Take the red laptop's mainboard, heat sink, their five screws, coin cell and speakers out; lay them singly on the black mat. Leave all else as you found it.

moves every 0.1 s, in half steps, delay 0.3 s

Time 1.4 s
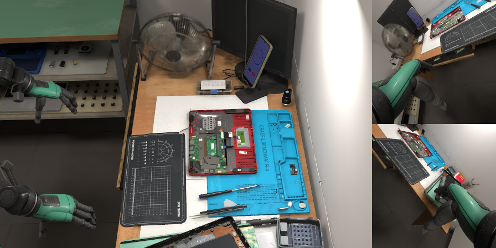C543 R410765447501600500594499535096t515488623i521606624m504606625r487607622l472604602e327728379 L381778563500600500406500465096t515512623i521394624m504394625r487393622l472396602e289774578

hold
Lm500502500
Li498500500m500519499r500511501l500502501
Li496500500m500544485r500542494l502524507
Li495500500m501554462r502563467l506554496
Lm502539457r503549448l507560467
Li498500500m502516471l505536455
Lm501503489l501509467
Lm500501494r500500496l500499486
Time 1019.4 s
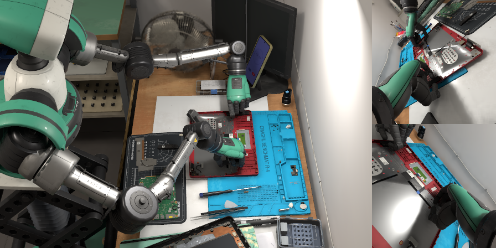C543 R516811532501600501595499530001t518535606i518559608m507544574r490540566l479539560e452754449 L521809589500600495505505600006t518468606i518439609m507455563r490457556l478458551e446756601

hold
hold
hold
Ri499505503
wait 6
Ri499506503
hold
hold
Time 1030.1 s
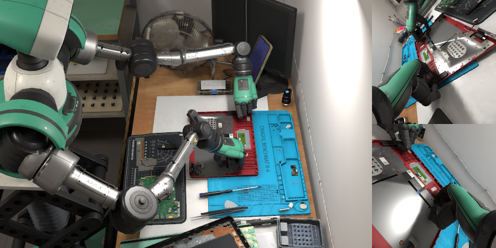C543 R516811532501600501595499530001t518535606i518559608m507544574r490540566l479539560e452754449 L527810589506600502504498600007t518469607i518438608m506457570r490460562l479461556e449753599

Lm500500497r500499497l500499498
hold
hold
L502500500m500499498r499499499l500499499
Ri499503502
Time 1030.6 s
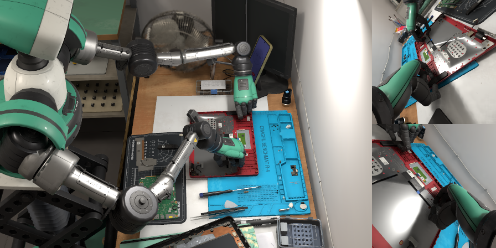C543 R516811532501600501595499530001t518535606i518559608m507544574r490540566l479539560e452754449 L527810589506600502504498600007t518469607i518438608m506457565r490459557l479460552e449753599

L502498500
L500496500m500499499r500499499l500499499
L500494500
L502492500r500499499
Ri499504503 L502492500
hold
L500496500
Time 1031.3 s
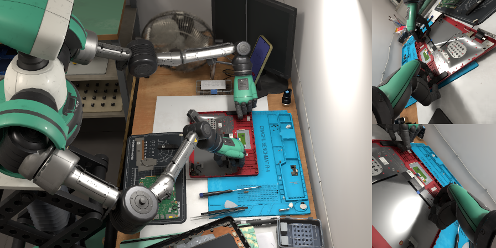C543 R516811532501600501595499530001t518535606i518559608m507544574r490540566l479539560e452754449 L527809589505600502504498600008t518469607i518438608m506455563r490458556l478458551e449753599

Lt500494498i501507497
hold
L502500500
L502498500
L500494500
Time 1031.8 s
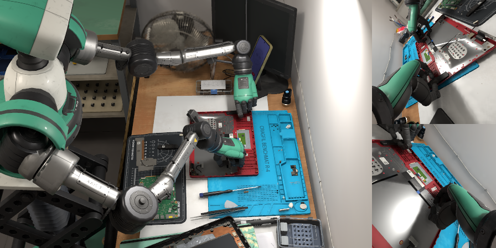C543 R516811532501600501595499530001t518535606i518559608m507544574r490540566l479539560e452754449 L527808589506600502504498600006t518468606i518439608m506455562r490457556l478458551e449753599

L498488498
L495482492
L490478485
L484472478
L475470472
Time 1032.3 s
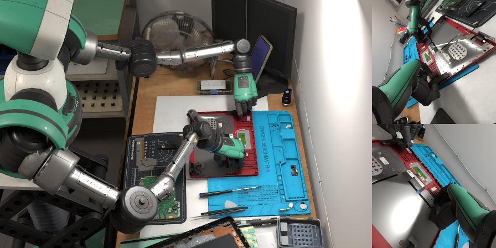C543 R516811532501600501595499530001t518535606i518559608m507544574r490540566l479539560e452754449 L527806589506600502504498600006t517468607i518439608m506455562r490457556l478458551e448754599

R500508498 L465476469t502495497i501504498
L455484470t501497499i500502500
Ri499503502 L451490475t500502503i500500503m500502512r500503510l501503509
L467494487t499500503i500502503
Lt499498502i500503501m500500509r500501508
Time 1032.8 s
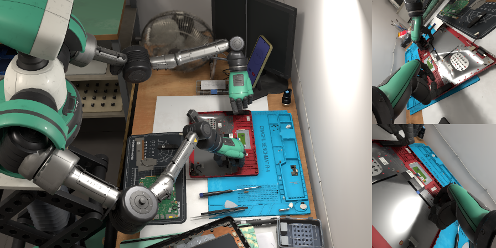C543 R516811532501600501595499530001t518535606i518559608m507544574r490540566l479539560e452754449 L521800582506600502504497600000t518461604i519446605m506455562r490457556l478458551e440763600

Lt500496501i500503500
R500510498 L502502500t500495500
L502500500500500500500t500500499i500501499
L506502503t500503499i500498499
L513506511t500508501i499493500
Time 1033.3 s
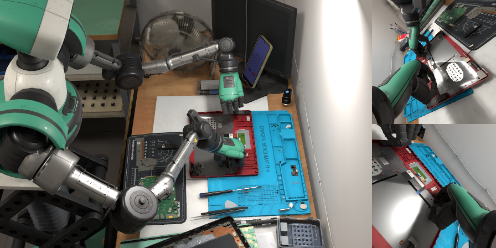C543 R516811532501600501595499530001t518535606i518559608m507544574r490540566l479539560e452754449 L515799580506600502504498600000t517460607i519448608m506457574r490460566l479461560e437766600

L522510520500500502500t500510501i498489500
Ri499502502 L533514525t500508501i499491500
L539516528500500502500t500504500
L537518528500498502500t500501499
L530518523
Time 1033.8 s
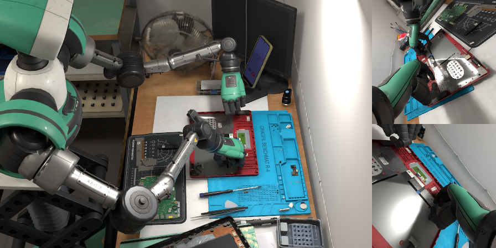C543 R516811532501600501595499530001t518535606i518559608m507544574r490540566l479539560e452754449 L518800583505600502504498600005t517468607i518439608m506456574r490460566l479461560e441763600

L522518516500500500500
L513514509
L504510504500500500500
hold
hold
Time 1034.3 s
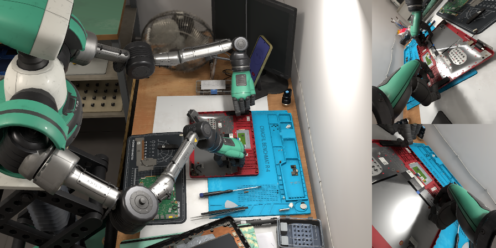C543 R516811532501600501595499530001t518535606i518559608m507544574r490540566l479539560e452754449 L526805588503600502504498600009t517470606i518436608m506456574r490460566l479461560e448754600

hold
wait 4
L502502500
L504504502
L506508501
Ri499502502 L506508501
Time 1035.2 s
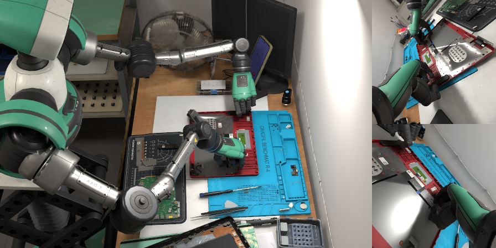C543 R516811532501600501595499530001t518535606i518559608m507544574r490540566l479539560e452754449 L526806588504600502503498600009t517470606i518436608m506456574r490460566l479461560e448754600

L504508502
L502506502
L500506500
L500506500
L502504500
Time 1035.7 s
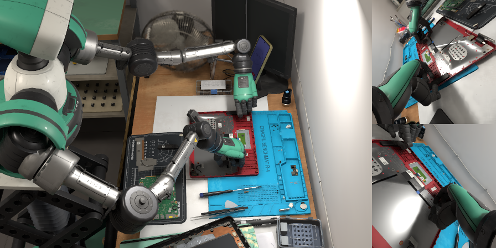C543 R516811532501600501595499530001t518535606i518559608m507544574r490540566l479539560e452754449 L527807589504600502503498600009t517470606i518436608m506456574r490460566l479461560e449753599

L502504500
L500504500
L500506500
L500506500
L500506500
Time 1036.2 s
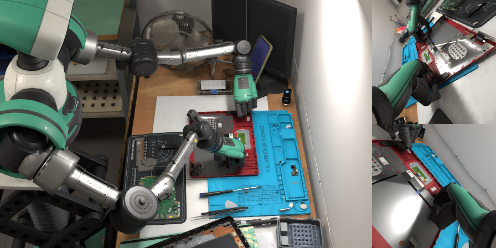C543 R516811532501600501595499530001t518535606i518559608m507544574r490540566l479539560e452754449 L527808589504600502503498600009t517470606i518436608m506456574r490460566l479461560e449753599

L500500500
hold
Lt501501501
hold
hold
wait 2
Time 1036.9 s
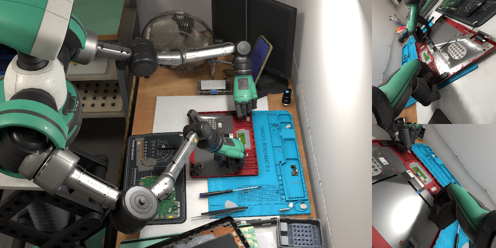C543 R516811532501600501595499530001t518535606i518559608m507544574r490540566l479539560e452754449 L527809589504600502503498600009t518470606i518436608m506456574r490460566l479461560e449753599

hold
Ri500501501 L502502500
hold
L500504500
L500502500
Ri499502502
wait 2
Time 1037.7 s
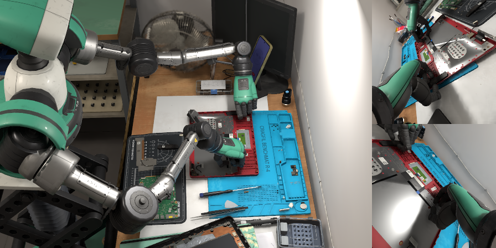C543 R516811532501600501595499530001t518535606i518559608m507544574r490540566l479539560e452754449 L527810589504600502503498600010t518471607i518436608m506456574r490460566l479461560e449753599

Lt499496500i500504500
Lt499495500i500505500
Lt500498500i501505500
Lt500499499i500502499
Lt501496497i501504497m500500498r500500498l500500498
Lt500493496i501505496m500500497r500500497l501500497
Lm500500497r500500497
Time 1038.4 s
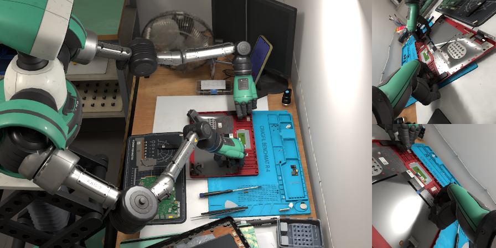C543 R516811532501600501595499530001t518535606i518559608m507544574r490540566l479539560e452754449 L527809589504600502503498600007t518470608i518438609m506456574r490460566l479461560e449753599

Li501506497m500500497r500500497l501499497
Lm500500497r500500497
Lm500500497r500500497l500500498
Lm500500497r500500497l500500498
Lm500500497l500500498
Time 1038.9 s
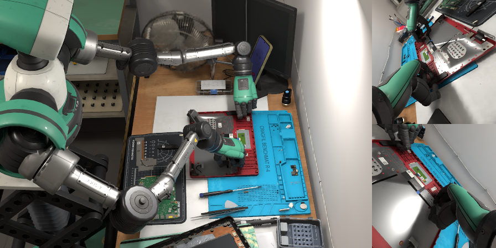C543 R516811532501600501595499530001t518535606i518559608m507544574r490540566l479539560e452754449 L527809589504600502503498600007t518469607i518438608m506456571r490460562l479460556e449753599

Lm500500497r500499497l500499498
Lm500500497l500499498
hold
Lm500499498r500499499l500499499
Ll500499499
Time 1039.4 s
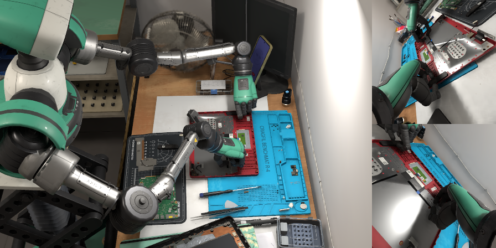C543 R516811532501600501595499530001t518535606i518559608m507544574r490540566l479539560e452754449 L527809589504600502503498600007t518469607i518438608m506456565r490459558l478459553e449753599

Lr500498499
hold
hold
hold
hold
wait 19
